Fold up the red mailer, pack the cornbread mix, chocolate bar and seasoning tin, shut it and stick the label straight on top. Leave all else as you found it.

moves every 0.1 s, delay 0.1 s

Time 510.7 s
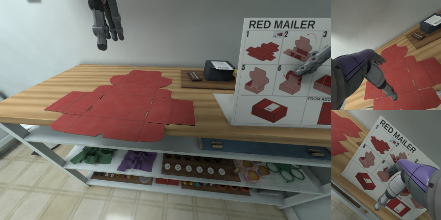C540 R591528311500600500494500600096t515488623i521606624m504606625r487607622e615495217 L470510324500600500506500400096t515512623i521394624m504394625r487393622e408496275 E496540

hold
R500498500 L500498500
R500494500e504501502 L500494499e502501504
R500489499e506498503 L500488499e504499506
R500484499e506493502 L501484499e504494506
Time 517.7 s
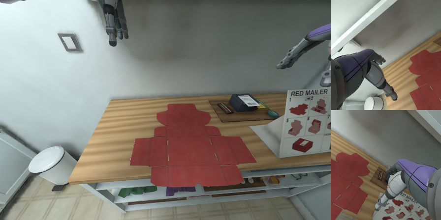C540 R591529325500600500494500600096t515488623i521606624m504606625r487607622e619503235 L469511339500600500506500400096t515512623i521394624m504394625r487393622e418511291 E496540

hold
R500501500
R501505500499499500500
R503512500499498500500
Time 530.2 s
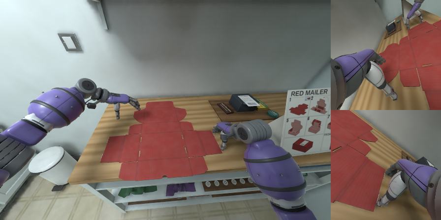C540 R566620336501600502502498600085t511496624i521597625m504597625r488599622e581602245 L449600366515599508413517453096t515512623i521394624m504394625r487393622e405560282 E496540

hold
Rm500501500
R499500500500499501500t503500501
R500489501500498501500
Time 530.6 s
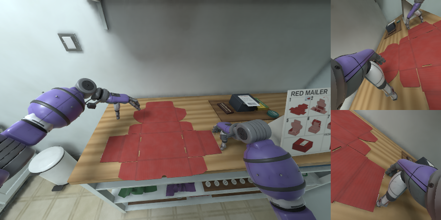C540 R566620336501600502502498600087t512496624i521598625m504598625r488599622e581602245 L449600366515599508413517453096t515512623i521394624m504394625r487393622e405560282 E496540

R501479503500496500500
R497480507501491500500t501500500i500501500
R491489510502486501500
R486495513502483502500
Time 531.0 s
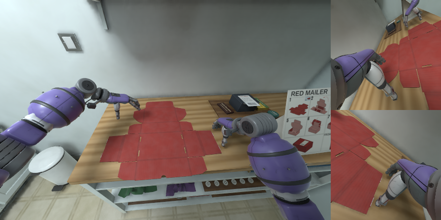C540 R565613338500600503492497600088t515496625i521598625m504598625r488599622e584600248 L449600366515599508413517453096t515512623i521394624m504394625r487393622e405560282 E496540

R485497514502482502500t500499500
R484498515502482502500
R484499515502483502500
R483499515502482502500
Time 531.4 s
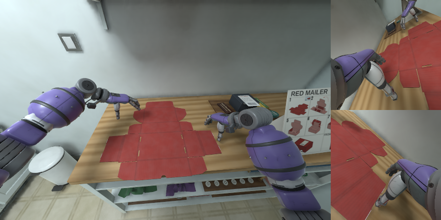C540 R559612344497600505466494594089t515495625i521599625m504598625r488599622e585597254 L449600366515599508413517453096t515512623i521394624m504394625r487393622e405560282 E496540

R484499514502482502500
R483498515503482502500
R483498515503482501500
R484499515502483501500
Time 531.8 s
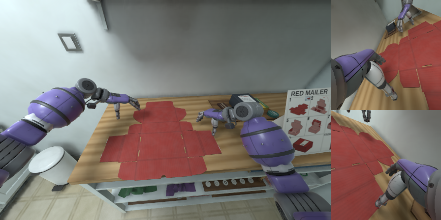C540 R551611351493600507443490581089t515495625i521599625m504598625r488599622e585594262 L449600366515599508413517453096t515512623i521394624m504394625r487393622e405560282 E496540

R484499515502483502500
R483499515502482502500
R483499515502482502500
R484499515502482502500
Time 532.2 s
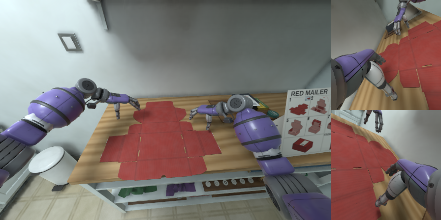C540 R544611357489599507424487563089t515495625i521599625m504598625r488599622e582590271 L449600366515599508413517453096t515512623i521394624m504394625r487393622e405560282 E496540

R484499515502483501500
R483499515502483501500
R485499514502484501500
R490499509502489501500
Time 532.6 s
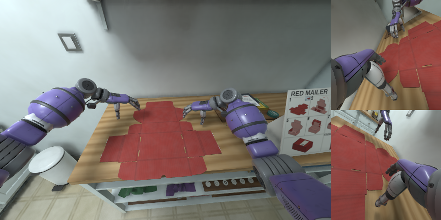C540 R537610364485599506410484541089t515495625i521599625m504598625r488599622e576584282 L449600366515599508413517453096t515512623i521394624m504394625r487393622e405560282 E496540

hold
R500500500
hold
hold
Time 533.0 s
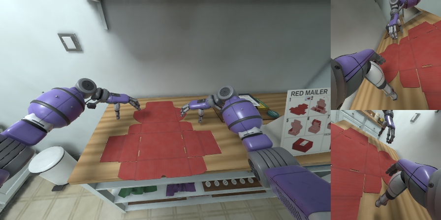C540 R535610365484599507408483535089t515495625i521599625m504598625r488599622e573581286 L449600366515599508413517453096t515512623i521394624m504394625r487393622e405560282 E496540

hold
Li499500500m500507500r500502500
Li497500500m500533494r500520501
Li495500500m501556473r501552487
Li495500500m502552456r502563458
Lm502530460r502544447
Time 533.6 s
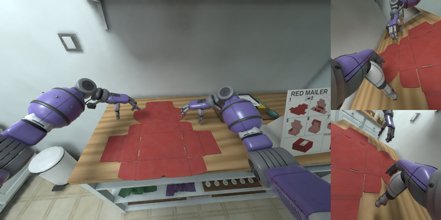C540 R535610365484599507408483535089t515495625i521599625m504598625r488599622e573581285 L449600366515599508413517453080t515512623i517395624m505439611r488430618e405560282 E496540

Lm501509477r502516459
Lm500502492r501502485
Lm500501494r500500494
Lm500500496r500500497
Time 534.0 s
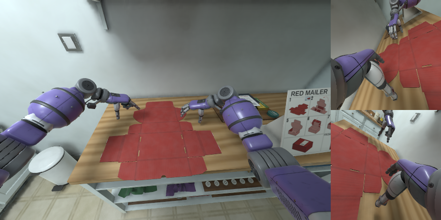C540 R535610365484599507408483536089t515495625i521599625m504598625r488599622e573581285 L449600366515599508413517453072t515512623i515395624m506456578r490460570e405560282 E496540

hold
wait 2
Rt500499500i499501500m500493499r500498500
Rt500497499i497504499m500471492r500477498
Rt500495499i496506499m501450469r501449479
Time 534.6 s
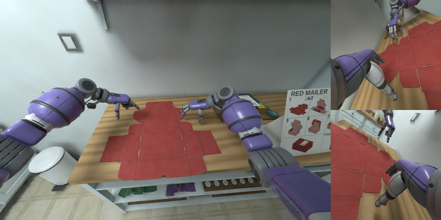C540 R535610365484599507408483536089t515494625i521599625m504597625r488599622e573581285 L449600366515599508413517453072t515512623i515395624m506456575r490460566e405560282 E496540

Rt500494499i495505499m502455454r502445454
Ri497503499m502476461r503466449
Rm501493478r502489465
Rm501499492
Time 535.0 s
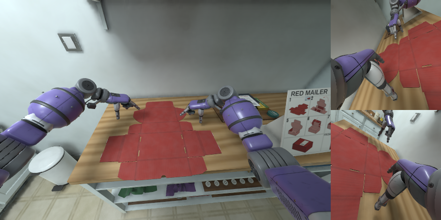C540 R535610365484599507408483536071t515488623i515605624m506545582r489541581e573581285 L449600366515599508413517453072t515512623i515395624m506456575r490460566e405560282 E496540

Rr500500496
hold
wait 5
Rt500502501i500499500 L500502499t500498501i500502501
Rt500505502i500497501 L500504498i500505502
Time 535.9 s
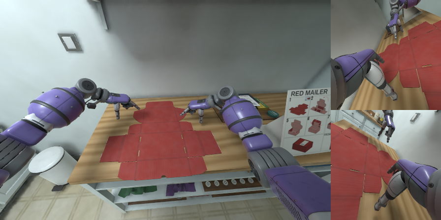C540 R535610365484599507408483536071t515488623i515604624m507544574r490540567e573581285 L449600366515599508413517453072t515512623i515395624m506456575r490460566e405560282 E496540

Rt500508502i500497501r500500499 L500505497t500495501
Rt500516503i500490502m500500498r500500497 L500504497t500493502i500511503m500500499r500500499
R500501500t500502500i500498500m500499500r500500499 L500505498t500496501i500502500
Rt500507501i500494501m500500499 L500505498t500495502i500503501
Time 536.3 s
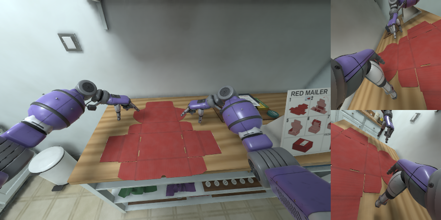C540 R535610365484599507408483536060t515496625i515598626m507544574r490540566e573581285 L449602365515599508413517454065t515508624i515400626m506456575r490460566e404561281 E496540

Rt501519500i501481501m500500498r500500498 L500504498t500483503i500515502m500500498r500500498
Rt500500499i500499499m500500501r500500501 L500504497t500499500i500498499m500500501r500500501
Rt500496498 L500504497m500500501r500500501e496499497
R500501500t499493498i499509498 L500505497t500505497i500494497
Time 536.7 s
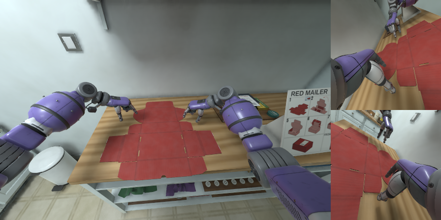C540 R535610365484599507408483536038t515511626i516583628m507544572r490540564e573581285 L449604364515599508413517453047t515496627i515412628m506456573r490460565e404562280 E496540

Rt500499500 L500504498500499500500t500497498
Rt500513501i500487501m500500497r500500498 L501505498t500494498i500505500
Rt500501500i500499500m500500499r500500501 L501504498t500495498i500505498
Rt500501496i500498496r500500501 L500504497t500496496i500506496
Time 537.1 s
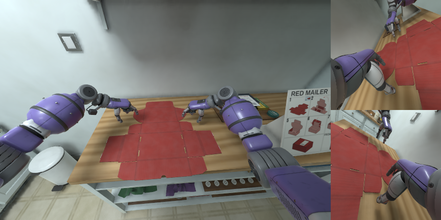C540 R535611365484599507408483536047t515504625i515590626m507543574r490540566e573581285 L449605363515599508414517453051t515498624i515407625m506456574r490460566e403562279 E496540

R500501500t500499492i500501493r500500501 L500505497t500495493i500505493
Rt500502492i500497492m500500501 L500505498i500504492
Rt500502494i500497493 L500504498t500497493i500504492
Rt500505491i500496493 L500504498t500494498i500505500m500500499r500500499
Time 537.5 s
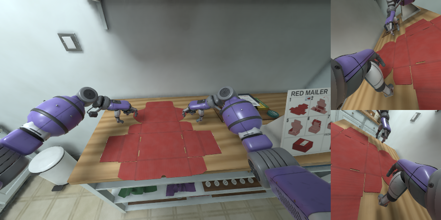C540 R536611365484599507408483536041t515508619i515585620m507543574r490540566e573582285 L450607361515599508414517453041t516491618i515415619m506456574r490460566e402563278 E496540

Rt500506491i500496492 L500505497t500483496i501516498m500500497r500500497
R500501500t500506492i500496493 L501505497t500495493i500504493m501500500r500500501
Rt501505495i501496494 L501504498i500499493m500500501r500500501
Rt501505499i501495498m500500499r500500499 L501504498t500505494i500494493
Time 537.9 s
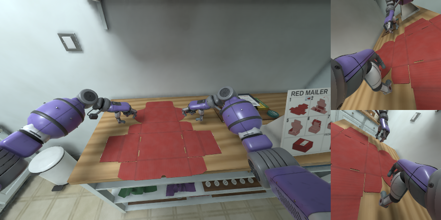C540 R536611365484599507408483535032t515514609i515580610m507543574r490540566e573582285 L450609360515599508414517453023t516480613i516427614m506456572r490460564e402564277 E496540

Rt501513497i502487496m500500497r500500497 L500504497t500501497i500501497
Rt500503500i500497500m499500500r500500501 L500504497t501497498i501504498
Rt500507498i501493498m499500500r500500499 L500503499i500502499
Rt500496500i499504501m500500502r500500502 Lt501491498i501508498m500500498r500500498
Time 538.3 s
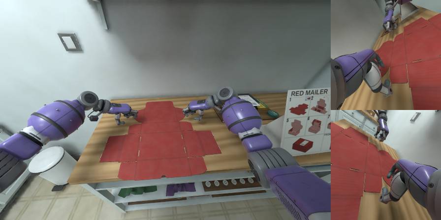C540 R535611365484599507408483536017t516524606i517570606m506543572r490540564e573582285 L450611359515599508414517453028t516483607i516424607m506456574r490460566e401565276 E496540

Lt500498500i500502500m501500500r500500499
Lt500494499i501507499m500500498r500500498
R500502500 L500502500t500503501i499497501m500500501r500500501
R500511500 L500511500
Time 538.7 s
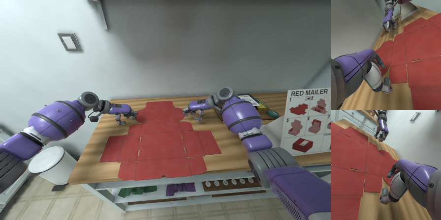C540 R535611365484599507408483536022t516521606i516573607m506543574r490540566e573582285 L450611359515599508414517453020t516478606i517429607m506456573r490460565e402565276 E496540

R500521500 L500521500
R499525500 L500525500
R499524500 L500523501
R499518500 L501517500
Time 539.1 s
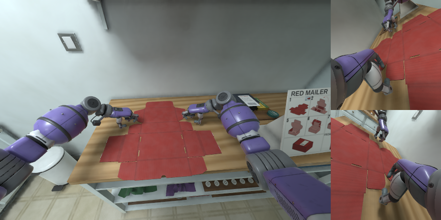C540 R535618365484599507408483536023t517520606i516574607m506543574r490540566e572583284 L450618359515599508414517453024t516480606i516426607m506456574r490460566e403568276 E496540

R499511500 L501510501
R499506500 L500506501
Rt500499501 L500504500
hold
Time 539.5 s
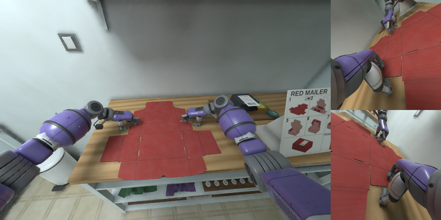C540 R535623366484599507408483536023t516521606i516574607m506543574r490540566e571584285 L450623360515599509414517453024t517480606i516426607m506456574r490460566e405570276 E496540

R499504500
Lt500501501
L501504500500500499500
hold
R499504500t501499502
R495503500 L505503501
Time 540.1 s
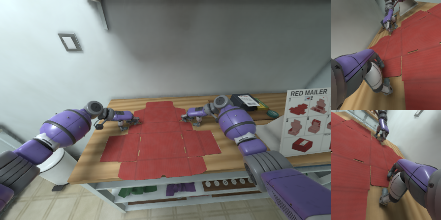C540 R535623366485599507408483536023t516520606i516574607m506543574r490540566e571584285 L450623360515599509414517453024t516480606i516426607m506456574r490460566e405571276 E496540

R491501499 L509501501t500501502
R490498499 L510498501
R493494499t501499501 L508493500
R493490499t502500500 L508489500t501500500
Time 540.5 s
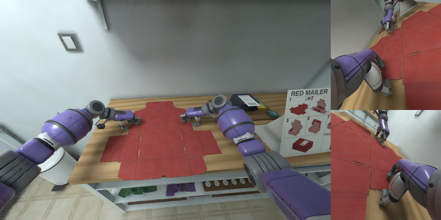C540 R533622365485599507408484536025t515518608i516574607m506543574r490540566e570584284 L452622360515599508414517452026t515482608i516426607m506456574r490460566e406570276 E496540

R492485500 L508485500t502498499
R489481499t503503498 L512482501t503497498e498491503
R484478499t503505497 L516478501t504496497
R480479499t504506496 L521478501t505494497
